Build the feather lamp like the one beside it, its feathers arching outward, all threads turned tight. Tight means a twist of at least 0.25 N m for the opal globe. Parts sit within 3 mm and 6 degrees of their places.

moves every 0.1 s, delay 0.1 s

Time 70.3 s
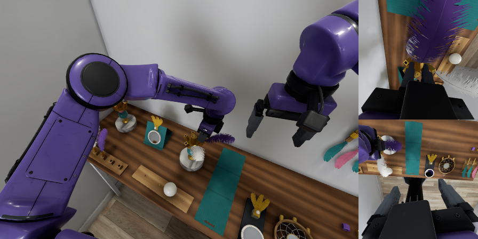C547 R555575309500600500597500476094e609524245 L524628350486599508453500412021e461538312

L449490501498482497500
L431500503498477496500
L422505503498475495500
L419508502498474494500e432489491
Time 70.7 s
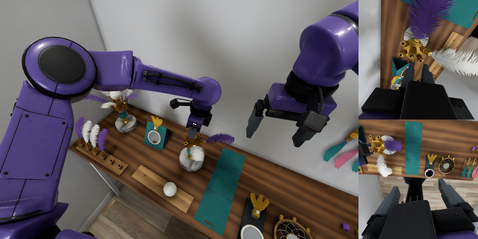C547 R555575309500600500597500476094e609524245 L506624350489599504473501404021e443532311

L419509502499473494500e432494487
L419511502499473495500e433499484
L419513503500473495500e436503480
L419514503500473495500e438506476
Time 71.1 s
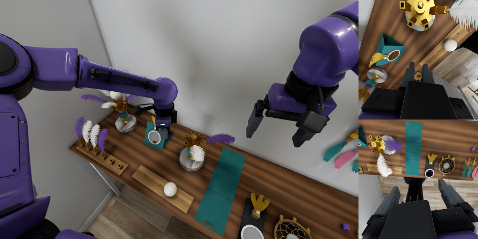C547 R555575309500600500597500476094e609524245 L478627351496600500505501400021e419531305

L419515504501473495500e441509473
L419515504501473495500e445513470
L419517504501473496500e448516469
L419518504502473496500e453519468
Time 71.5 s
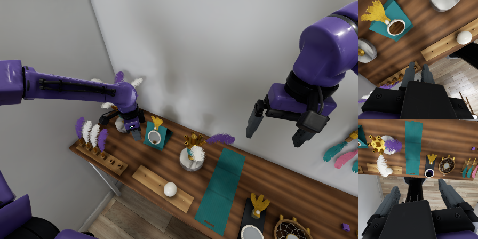C547 R555575309500600500597500476094e609524245 L450632352503600501537500407021e399535295

L419520505503473496500e458520468
L419522506503473497500e464521469
L421526506503474497500e475516476
L422530507503474497500e490505488
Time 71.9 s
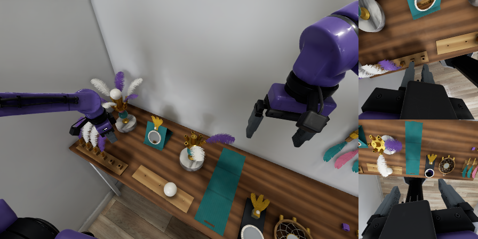C547 R555575309500600500597500476094e610524245 L422639354508600506564500424021e385542284

L425535508504475498500e501499500
L430540510504477499500e500508507
L443542509504482500500
L462541508502488500500
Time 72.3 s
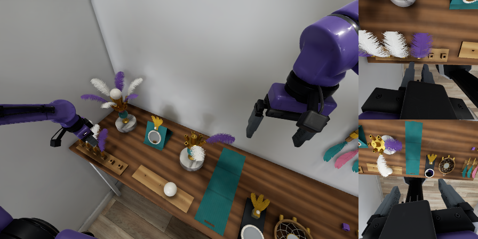C547 R555575309500600500597500476094e609524245 L397651356509599512584499445021e384546285

L480532506502493500500
L491518503
L497506501501499501500
hold
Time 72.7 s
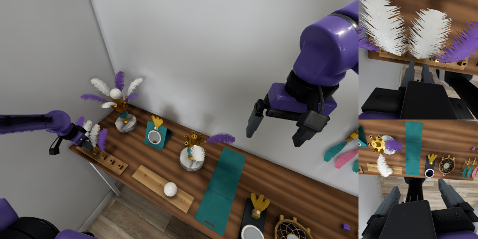C547 R555575309500600500597500476094e610524245 L391662358508599515588500453021e383551287

hold
hold
L500509501
L501516503
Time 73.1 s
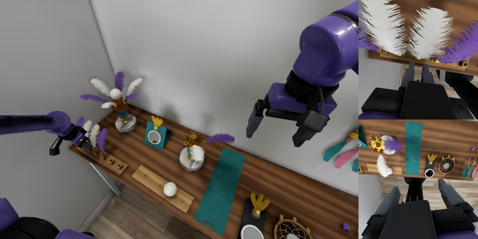C547 R555575309500600500597500476094e609524245 L390662358508599515588500452021e383552287

L502523504
L502524504
L502523503
L502520503500500500500
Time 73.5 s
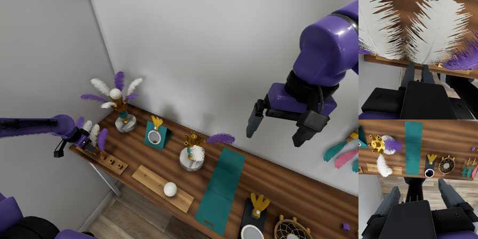C547 R555575309500600500597500476094e609524245 L391669359508599515588500452021e384557291

L501512502
hold
L500501500
L500500500500500500497
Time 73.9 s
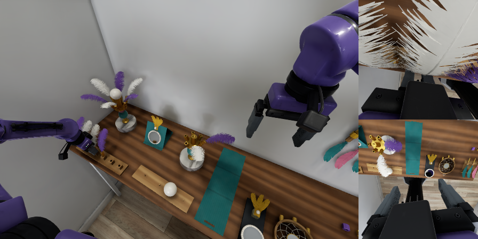C547 R555575309500600500597500476094e609524245 L391674360508599515588500452021e384559293

hold
L500500500500500500497
hold
L500500500500500500497
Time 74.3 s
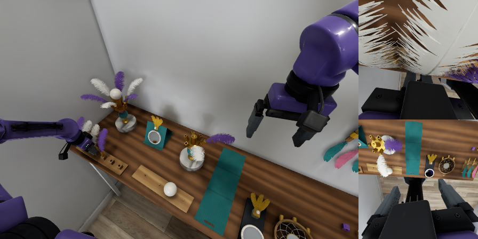C547 R555575309500600500597500476094e609524245 L391674360508599515588500452015e384559293

hold
L500499500500500500497
hold
hold
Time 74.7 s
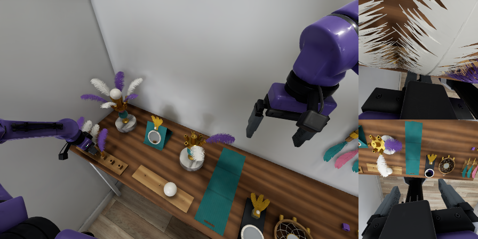C547 R555575309500600500597500476094e609524245 L391674360508599514588500452011e384559293

hold
L499499499504500498497
L499497499508500496500e485505479
L500494498508500495500
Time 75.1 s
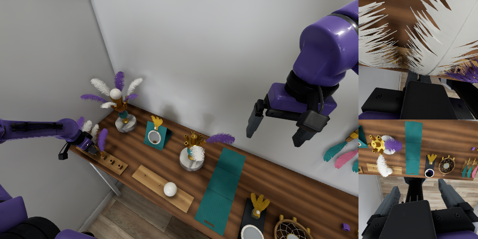C547 R555575309500600500597500476094e609524245 L391673360509598517588500452009e382560290

L501489499
L501481499502501499500
L501472500
L504457500500500500497
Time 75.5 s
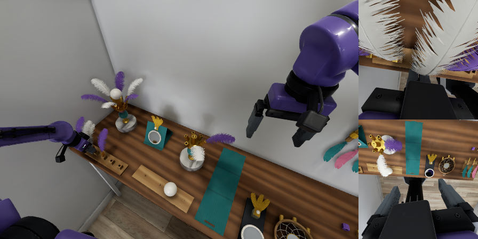C547 R555575309500600500597500476094e610524245 L391669359512597523588500452007e380557285

L508444499e515451494
L515434498e528437497
L523432497500500500506e540432499
L536436496499501501500e546436498
